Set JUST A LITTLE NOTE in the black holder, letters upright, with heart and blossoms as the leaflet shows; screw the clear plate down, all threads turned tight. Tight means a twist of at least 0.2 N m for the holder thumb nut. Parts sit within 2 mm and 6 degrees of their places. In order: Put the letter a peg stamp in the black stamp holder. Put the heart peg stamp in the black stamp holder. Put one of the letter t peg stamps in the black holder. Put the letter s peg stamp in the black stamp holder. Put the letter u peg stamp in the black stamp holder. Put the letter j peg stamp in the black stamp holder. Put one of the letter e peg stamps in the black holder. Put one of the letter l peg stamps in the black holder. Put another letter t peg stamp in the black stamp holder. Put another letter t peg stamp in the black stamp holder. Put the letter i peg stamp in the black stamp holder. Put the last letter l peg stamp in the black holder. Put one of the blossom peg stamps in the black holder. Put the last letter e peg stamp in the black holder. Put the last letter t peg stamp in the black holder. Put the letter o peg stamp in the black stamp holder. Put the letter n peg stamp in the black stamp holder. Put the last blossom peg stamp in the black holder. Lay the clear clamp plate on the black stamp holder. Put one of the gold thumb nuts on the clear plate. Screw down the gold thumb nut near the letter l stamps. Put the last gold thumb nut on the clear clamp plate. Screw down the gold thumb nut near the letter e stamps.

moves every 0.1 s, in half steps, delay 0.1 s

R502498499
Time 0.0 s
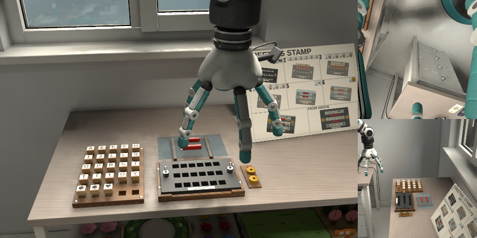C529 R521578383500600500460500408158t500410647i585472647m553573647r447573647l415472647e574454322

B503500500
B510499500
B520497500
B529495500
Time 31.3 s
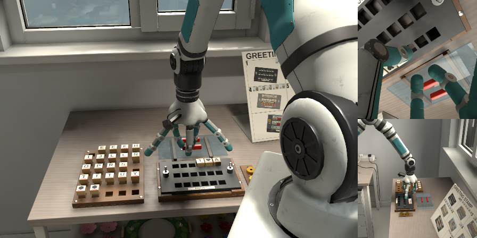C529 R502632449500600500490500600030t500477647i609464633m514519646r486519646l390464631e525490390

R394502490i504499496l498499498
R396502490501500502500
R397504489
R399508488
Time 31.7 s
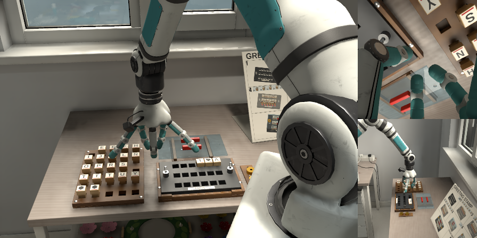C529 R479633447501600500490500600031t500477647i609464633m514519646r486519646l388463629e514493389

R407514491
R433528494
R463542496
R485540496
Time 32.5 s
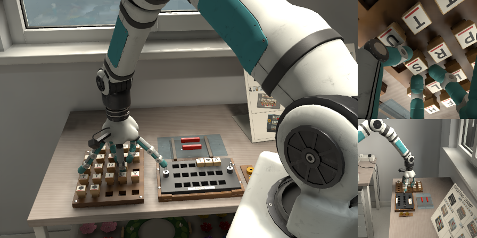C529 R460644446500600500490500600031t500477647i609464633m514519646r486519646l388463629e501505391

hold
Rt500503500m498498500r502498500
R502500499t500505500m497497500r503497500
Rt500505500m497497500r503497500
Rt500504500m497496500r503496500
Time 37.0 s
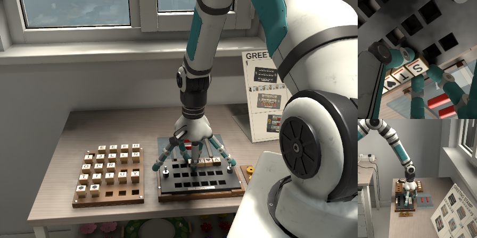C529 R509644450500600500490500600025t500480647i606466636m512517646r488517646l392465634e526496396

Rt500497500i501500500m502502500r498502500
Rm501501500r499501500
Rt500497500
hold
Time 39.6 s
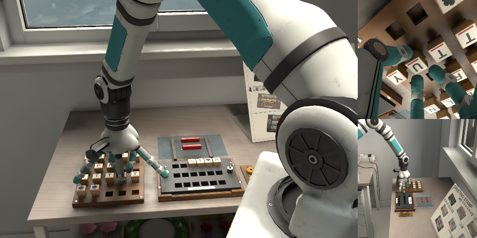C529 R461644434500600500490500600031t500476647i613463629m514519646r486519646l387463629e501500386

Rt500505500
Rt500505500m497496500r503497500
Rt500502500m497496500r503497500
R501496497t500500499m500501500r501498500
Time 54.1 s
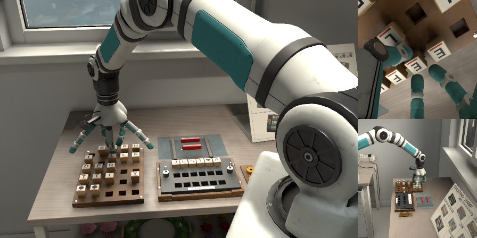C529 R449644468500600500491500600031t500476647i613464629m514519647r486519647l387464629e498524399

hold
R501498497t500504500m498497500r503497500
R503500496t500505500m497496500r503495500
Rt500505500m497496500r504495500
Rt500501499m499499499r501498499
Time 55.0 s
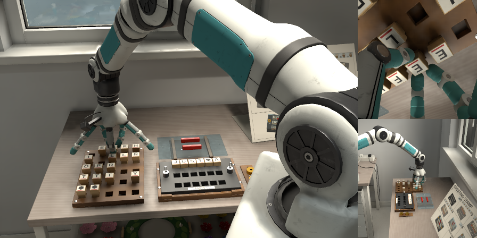C529 R450644468500600500490500600023t500480646i612464630m512516646r489516647l388464629e498523399

R505434497i497501502l504502504
R517422494t500503499i498501502l505502504
R548436484
R579464471
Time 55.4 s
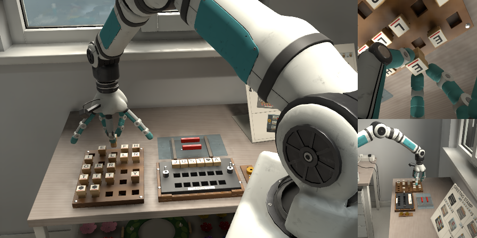C529 R450634467500600500490499600023t500481647i607465634m511516647r489516647l391465633e500514396

R595484466
R598494465
R600498464
R600498464
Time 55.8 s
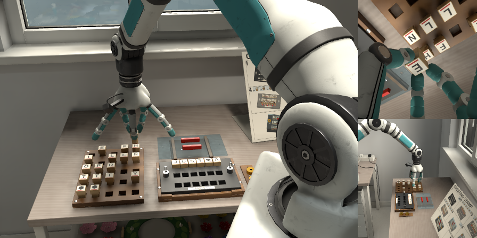C529 R467627462500600501490499600023t500481647i606466635m511516647r489515647l395466635e510500392

R600498464
R600498464
R601498466
R601498466
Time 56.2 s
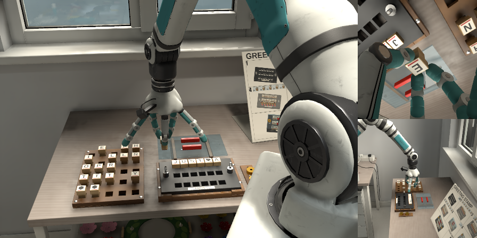C529 R492627453499600501490499600023t500481647i606466635m511516647r489515647l395466635e520490389

R600498464
R598498465
R595502466
R587510468
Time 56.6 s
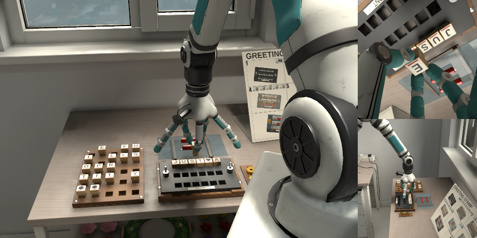C529 R514627446499600500490499600022t500481647i606466635m511516647r489515647l395466635e531484385

R560530478
R532546487499500498500
R511542495m500497499
R502528499
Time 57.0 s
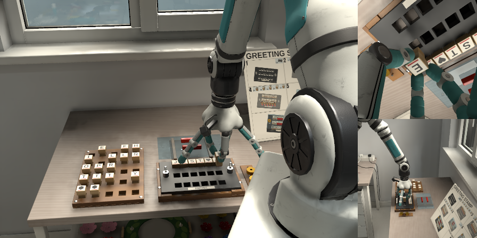C529 R527633441500600500490500600022t500481647i606466635m511516647r489515647l395466635e536485388

R500514500
hold
R501498497
hold
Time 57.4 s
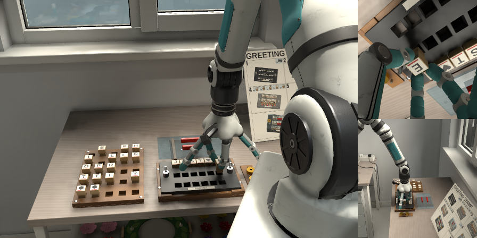C529 R527638441500600500490500600022t500480647i606466635m512515647r489515647l395466635e536487390

hold
R499500498500502500500
R499504498500504500500
R500506500
R502508499
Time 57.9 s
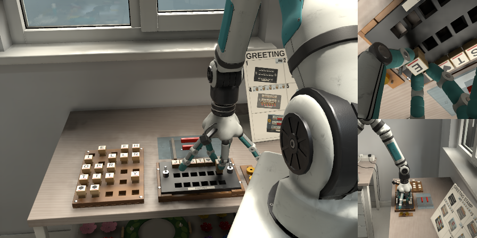C529 R527638441500600500491500600022t500480647i606466635m512515647r489515647l395466635e536487391

R502516499500498500500
R501522497500496500500
R501520497
R500516500
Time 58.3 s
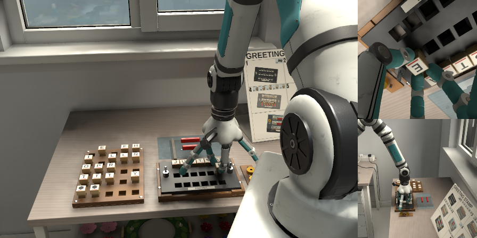C529 R527642441500600500491500600022t500480647i606466635m512515647r489515647l395466635e536490393

R502510499
R502504499
hold
hold
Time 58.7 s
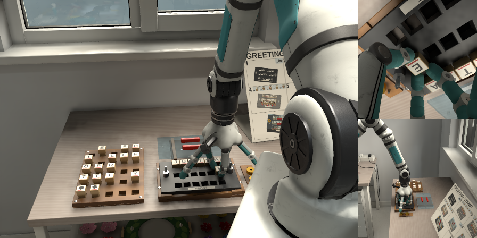C529 R527644441500600500490500600022t500480647i606466635m512515647r489515647l395466635e535491394

R501500497t500503499m499499500r500498500
R500500496t500501500m500499500r500499500
R500498496t500499500m501500500r500500499
R501496497m501500500r500501500
R501496497t500499500m501501500r499501500
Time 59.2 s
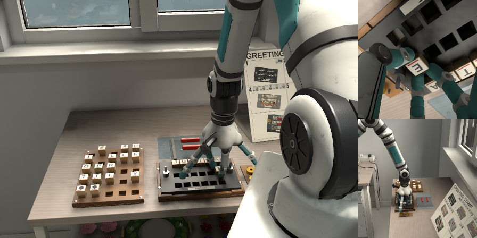C529 R527644441500600500490500600023t500480647i606466635m512515647r489516647l395466635e535491394

R501492497t500499500r499501500
R501476497t500497500m502502500r498502500
R496460500m503502499r498502500
R473448504i502499499m502502500r498502500l498499499
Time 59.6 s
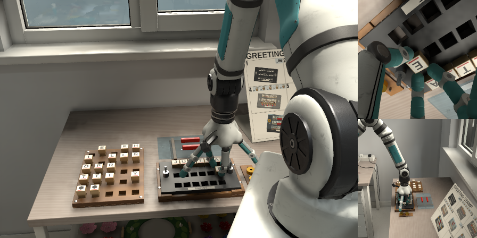C529 R527642441500600500490500600027t500478647i606466635m513517647r488517647l395466635e536490393

R445446510i504499497m500501500l496498497
R418464519i504499496l495498496
R400488523i504499496l496499496
R394500524l497499497
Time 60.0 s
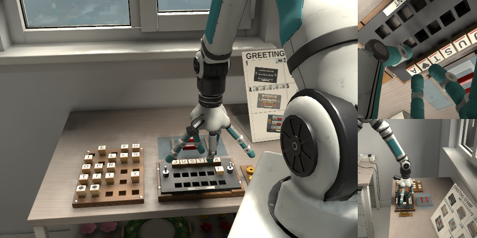C529 R517632443500600500490500600031t500476647i609465633m514519647r486519647l391464632e531486388

R395502525
R395502525
R394502524l499500499
R394502524
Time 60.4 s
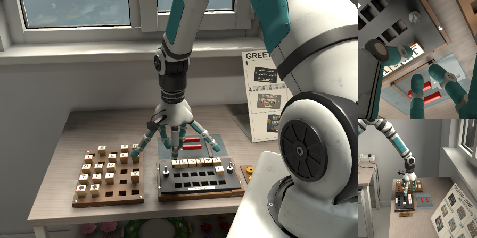C529 R493633449501600500490501600031t500476647i608465633m514519647r486519647l388463630e519492390

R397502524
R400504523
R406512522
R430528515
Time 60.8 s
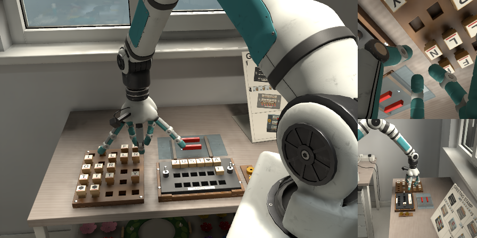C529 R470634455501600499490501600031t500476647i608465633m514519647r486519647l387464629e508501392

R458542509
R484540503
R497530499
R502514499
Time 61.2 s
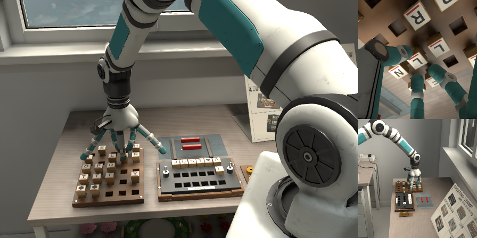C529 R459642457501600499490501600031t500476647i608465633m514519647r486519647l387463629e502511395

hold
hold
hold
R501498497t500505500m497497500r503496500
R501500497t500506500m496496500r504495500
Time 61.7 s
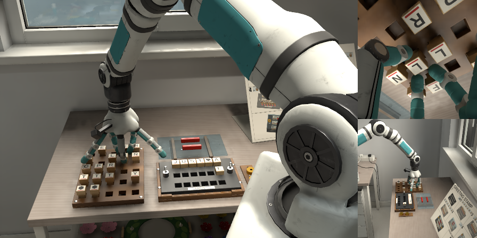C529 R459644457500600500490500600031t500476647i608465633m514519647r486519647l387463629e501512395

Rt500506499m496496499r504495499
Rt500503498r502497498l501500501
Ri502499498m499498498l503501503
R502494499m500498499
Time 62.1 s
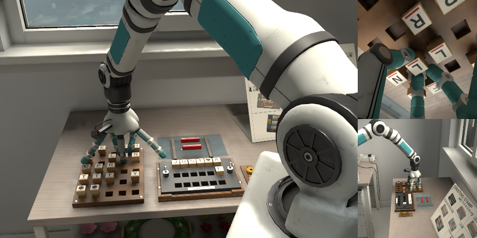C529 R459644457500600500490500600023t500481647i608465633m511516647r489516647l388463629e501512395

R502478499i501499499r500498499l504501504
R504458498l504501504
R509432496
R523418492i501500499l500501500
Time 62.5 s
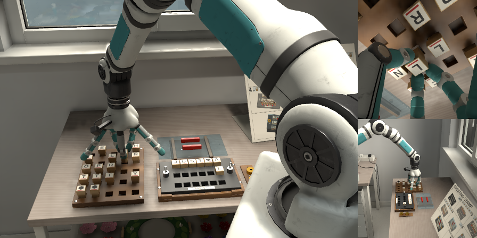C529 R459640457500600500490500600023t500480647i608465634m511516647r489516647l391465633e502509394

R554438483
R587470474
R606490472
R608496471
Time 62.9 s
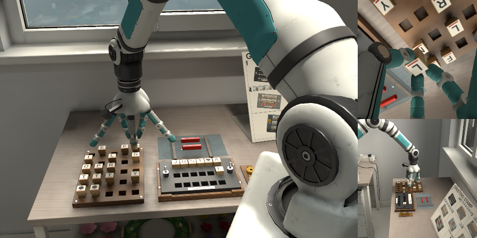C529 R470627454500600500490500600023t500480646i606465635m511516647r489516647l394466636e510496389

R607498469
R607498469
R607500469
R607500469
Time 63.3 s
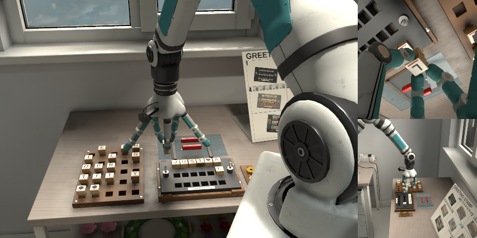C529 R491627448500600500490500600023t500480646i606466635m511516647r489516647l394466636e521488386

R605502470
R596506474
R568526481
R539546488
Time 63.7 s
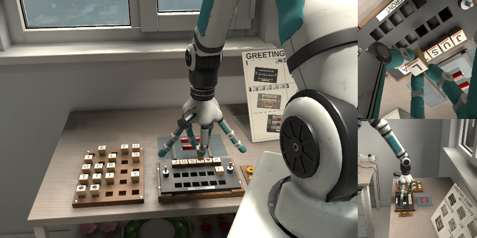C529 R516628442500600500490500600023t500480646i606466635m511516647r489516647l394467636e532483384

R517546494
R505532497
R499514498
hold
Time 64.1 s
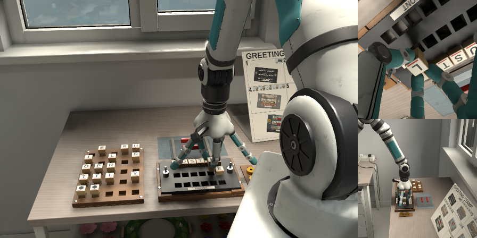C529 R522637440500600500490500600023t500480646i606466635m511516647r489516647l394467636e533487389

hold
hold
R502502499500502500500
R502506499500504500500
